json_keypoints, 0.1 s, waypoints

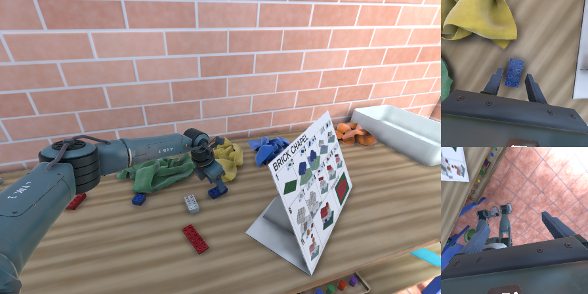R 330 -301 366, 0 0 -100, 0 -100 0, 110. L 640 263 46, 29 -18 -94, -50 -87 1, 48. Base. Head 22 31. Camera 113 34 539, 80 32 -51, 38 -93 0
{"right": {"points": [329.7, -301.3, 486.1, 329.7, -236.2, 366.2, 329.6, -366.2, 366.1]}, "left": {"points": [604.6, 283.8, 158.8, 623.1, 233.4, 46.3, 656.8, 292.1, 45.9]}, "base": [0.0, 0.0, 0.000], "head": [0.386, 0.539]}

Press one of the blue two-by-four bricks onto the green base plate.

{"right": {"points": [329.9, -301.2, 486.3, 329.9, -236.1, 366.4, 329.8, -366.1, 366.3]}, "left": {"points": [604.1, 282.3, 134.4, 622.3, 231.9, 21.9, 656.5, 290.3, 21.6]}, "base": [0.0, -0.1, 0.000]}
